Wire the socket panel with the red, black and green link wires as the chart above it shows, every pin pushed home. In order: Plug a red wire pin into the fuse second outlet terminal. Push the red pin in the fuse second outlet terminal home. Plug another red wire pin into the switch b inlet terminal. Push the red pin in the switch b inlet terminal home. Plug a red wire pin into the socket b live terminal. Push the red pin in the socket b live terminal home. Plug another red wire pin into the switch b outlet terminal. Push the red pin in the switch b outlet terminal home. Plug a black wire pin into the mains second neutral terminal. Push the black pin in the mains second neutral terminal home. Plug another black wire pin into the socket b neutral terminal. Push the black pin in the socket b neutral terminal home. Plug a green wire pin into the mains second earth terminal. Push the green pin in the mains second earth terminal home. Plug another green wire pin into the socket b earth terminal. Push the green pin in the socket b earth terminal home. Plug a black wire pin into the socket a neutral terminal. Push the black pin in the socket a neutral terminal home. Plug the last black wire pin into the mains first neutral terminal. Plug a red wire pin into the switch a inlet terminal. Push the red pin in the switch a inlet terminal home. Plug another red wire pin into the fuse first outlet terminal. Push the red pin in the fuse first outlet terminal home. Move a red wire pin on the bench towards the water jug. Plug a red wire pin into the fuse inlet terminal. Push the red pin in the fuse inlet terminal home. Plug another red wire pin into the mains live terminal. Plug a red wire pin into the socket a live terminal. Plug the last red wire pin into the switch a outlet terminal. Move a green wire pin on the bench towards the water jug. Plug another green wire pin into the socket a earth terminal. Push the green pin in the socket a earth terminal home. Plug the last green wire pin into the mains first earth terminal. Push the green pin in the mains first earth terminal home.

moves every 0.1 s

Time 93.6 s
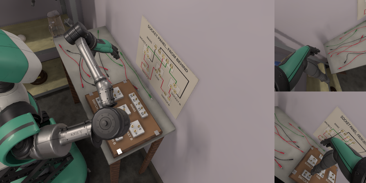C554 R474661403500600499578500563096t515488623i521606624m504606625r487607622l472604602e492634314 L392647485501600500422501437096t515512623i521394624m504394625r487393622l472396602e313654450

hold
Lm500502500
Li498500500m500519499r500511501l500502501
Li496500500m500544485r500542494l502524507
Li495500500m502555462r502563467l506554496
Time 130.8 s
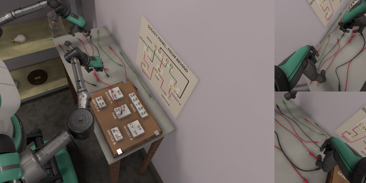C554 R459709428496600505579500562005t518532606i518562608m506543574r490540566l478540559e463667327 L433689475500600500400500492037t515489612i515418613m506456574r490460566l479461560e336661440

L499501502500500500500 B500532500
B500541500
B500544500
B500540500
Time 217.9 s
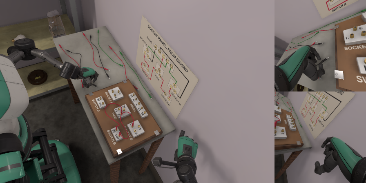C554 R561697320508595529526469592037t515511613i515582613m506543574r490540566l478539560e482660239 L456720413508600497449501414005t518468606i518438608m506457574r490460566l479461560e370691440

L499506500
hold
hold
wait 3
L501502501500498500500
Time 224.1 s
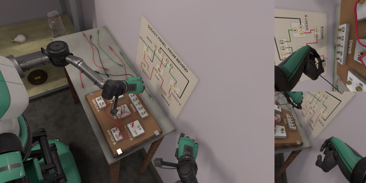C554 R562697320509595529526470592005t518532606i518561607m507543575r490540566l479539560e482660240 L515694395505566575400504503000t517463606i519446608m507455563r490457556l478458551e424668413

L510521495505507502500
L505519498502504501500
L502514499501502501500
L500508500500501500500
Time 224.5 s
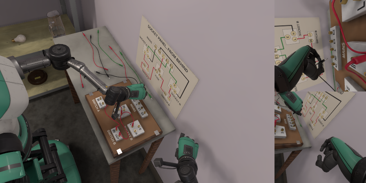C554 R561697320509595529526470592005t518532606i518561607m507543575r490540566l479539560e482660240 L519701394508563577400501510000t517463606i519446608m507455563r490457556l478458551e425671412

hold
hold
hold
hold
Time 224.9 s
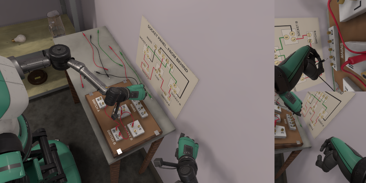C554 R561697320509595529526470592005t518532606i518561607m507543575r490540566l479539560e482660240 L519702394509563577401501510000t517463606i519446608m507455563r490457556l478458551e424672412

hold
hold
hold
hold
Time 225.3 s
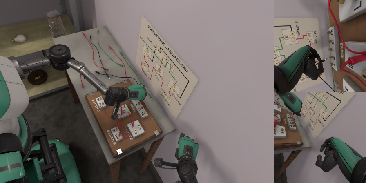C554 R561697320509595529526470592005t518532606i518561607m507543575r490540566l479539560e482660240 L519702394509563577401501510000t517463606i519446608m507455563r490457556l478458551e424672412

hold
L500501499
L500502499
L500504499
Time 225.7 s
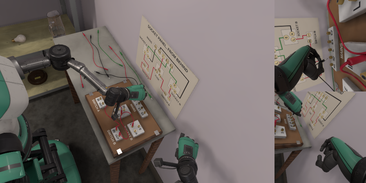C554 R561697320509595529526470592005t518532606i518561607m507543575r490540566l479539560e482660240 L519702393509563577401501510000t517463606i519446608m507455563r490457556l478458551e424672412

L500505499
L500505499
L500504498
L499503498
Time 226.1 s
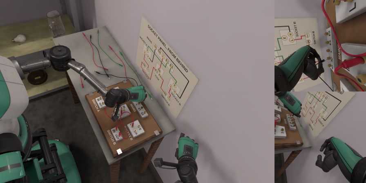C554 R561697320509595529526470592005t518532606i518561607m507543575r490540566l479539560e482660240 L519704393509563577401501510000t517463606i519446608m507455563r490457556l478458551e425673411

L499502497498500500500
L498501496495501498500
L498500495491501496500
L498499494489501495500
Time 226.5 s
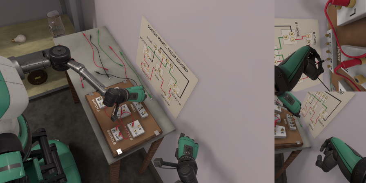C554 R561697320509595529526470592005t518532606i518561607m507543575r490540566l479539560e482660240 L519705392512567573401505511000t516463606i519446608m507455563r490457556l478458551e423674413

L498499494488501494500e493503509
L498500494489501495500
L498500495492500497500t503495498i502507496
L499500497496500498500
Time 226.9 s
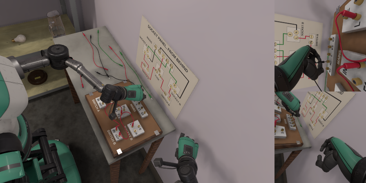C554 R561697320509595529526470592005t518532606i518561607m507543575r490540566l479539560e482660240 L518705389517576563401514510000t517463606i519445608m507455563r490457556l478458551e421676416

hold
hold
hold
hold
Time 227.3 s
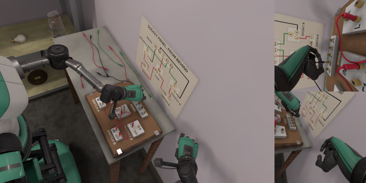C554 R561697320509595529526470592005t518532606i518561607m507543575r490540566l479539560e482660240 L518705389518576562402515510000t518463606i521446608m507455563r490457556l478458551e421676416

hold
hold
hold
L500501500t502493496i500508494
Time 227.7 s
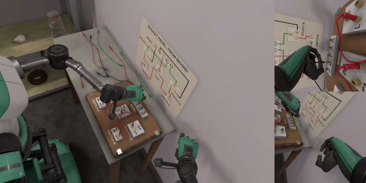C554 R561697320509595529526470592005t518532606i518561607m507543575r490540566l479539560e482660240 L518705389518576562402515510000t518463606i521446608m507455563r490457556l478458551e421676416

L500502500t503490494i501511492
L500504500t502489494
L499505500t503488494
L499508500
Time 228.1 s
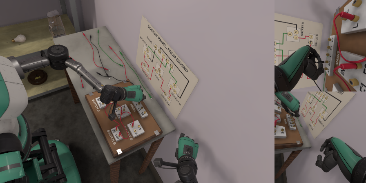C554 R561697320509595529526470592005t518532606i518561607m507543575r490540566l479539560e482660240 L518706389518576562402515510000t518463606i519446608m507455563r490457556l478458551e420677416

L499509500
L499510500
L500510500
L500508500
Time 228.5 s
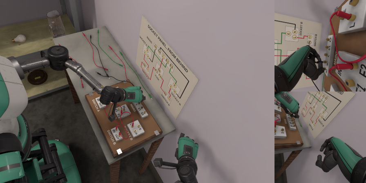C554 R561697320509595529526470592005t518532606i518561607m507543575r490540566l479539560e482660240 L518708389518576562402516510000t518463606i519445608m507455563r490457556l478458551e420678416

hold
Lt501488494i502512493
hold
hold
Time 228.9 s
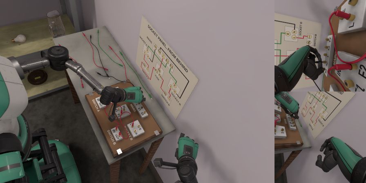C554 R561697320509595529526470592005t518532606i518561607m507543575r490540566l479539560e482660240 L518708389518576562402515510000t516462606i521445608m507455563r490457556l478458551e420678416

L499503500
L499501500t503491495i500510493m500500502r500501501l501501501
L499499500t502498498i499504496m500501506r500502503l500500503
L500496499499501501500t502504500i499496499m500502508r500504507l501502507
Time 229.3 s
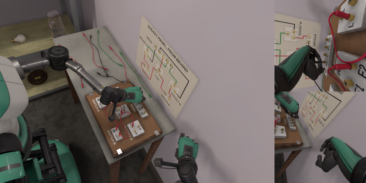C554 R562697320509595529526470592005t518532606i518561607m507543575r490540566l479539560e482660240 L518708389518577562402515510000t517463606i519445608m507456566r490458558l478459553e420678416

L499490497494501500500t501505501i499493500m500500506r500502506l500501504
R499499500 L499485495489502500500t501506501i499492500m499500507
L500483495486503500500t500503501i499496501r500500502l500500502
L502484495484503500500t500501500i499499500m500500503r500500502
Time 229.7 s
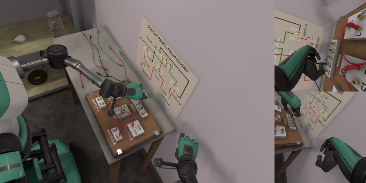C554 R561697320509595529526470592005t518532606i518561607m507543575r490540566l479539560e482660240 L518703386520585548402517511006t518468607i518438608m506457574r490460563l478460557e419677418

L508488496482503500500r500500502
L515492498481503501500r500500502
L519495500481503501500l501501501
L518498501481503500500e501502499
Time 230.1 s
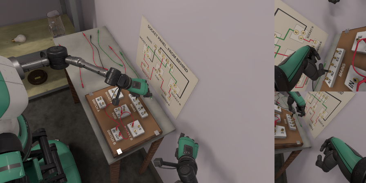C554 R561697320509595529526470592005t518532606i518561607m507543575r490540566l479539560e482660240 L523700385521594526402519510006t518468606i518438608m506456574r490460565l478460559e419678418

L514500505482503500500
L508501509484503500500
L503504508489502499500
L500507505494501499500
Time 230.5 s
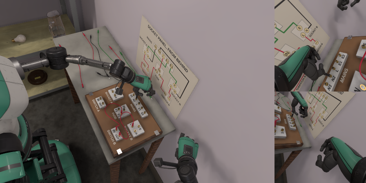C554 R561697320509595529526470592005t518532606i518561607m507543575r490540566l479539560e482660240 L528701387523597503403522509006t518468606i518438608m506456574r490460566l479461559e417681419

L499510502
L498512500
L498515499
L499517500
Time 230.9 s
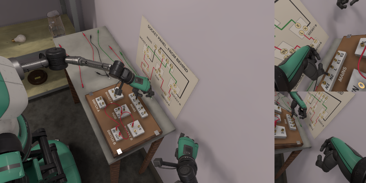C554 R561697320509595529526470592005t518532606i518561607m507543575r490540566l479539560e482660240 L527704387523597502403523510004t516466605i518438608m506456574r490460566l479461559e416683419

L500516500
L500518500
Lt502503503
Lt503504503
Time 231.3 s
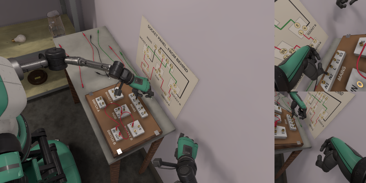C554 R561697319509595529526469592005t518532606i518561607m507543575r490540566l479539560e482660240 L527704387522597502403522510002t515464605i518438608m506456574r490460566l479461559e416683419

Lt503506504
Lt504506503
R501500502 Lt505510505i500498500
R498498505 L501515501t504515503i499493500
R493496510499502501500 L501512501t504524503i499487499
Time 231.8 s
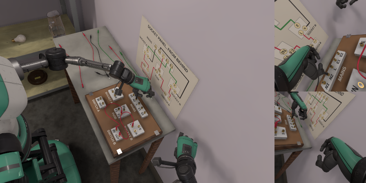C554 R560697321509595529526470592005t518532606i518561607m507543575r490540566l479539560e482660240 L527704387522598502403522510008t516468606i517433608m506456574r490460566l479461559e417683419

R484491517499504501500 L500506500t502531503i497484503
R475487524498505501500e493486491 L498499500t502528504i498487506
R468484530497506502500 L495490502t501523502
R463483535497507502500 L493480505500499499500t499516500
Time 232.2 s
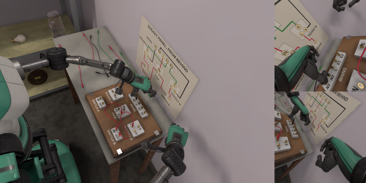C554 R549692330509596525534474590005t518532606i518561607m507543575r490540566l479539560e480655237 L526701387521598502403521509044t519497610i515418614m506456575r490460566l479461559e417682419

R460486538497507502500 L489471510500499500500t499511500
R460490537497507503500 L484469514500499501500t497497502
R460495537497508503500e501480511 L477476522500498502500t497491503e484489519
R460498538497508503500e503479515 L470482528499498503500t498490502
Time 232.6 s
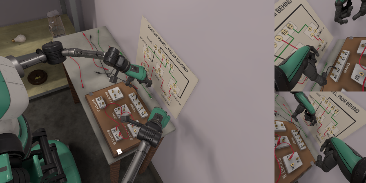C554 R532688345508598519545479587005t518532606i518561607m507543575r490540566l479539560e480648239 L518690394520598502402520507043t516495612i515418614m506456575r490460566l479461559e413677424

R460499538497508503500e504478520 L464491534499498503500t499492501
R460500538497507503500e504476524 L461496537499498503500
R460501538497507503500 L460501539500498504500
R460500538497508503500 L461500539500498503500
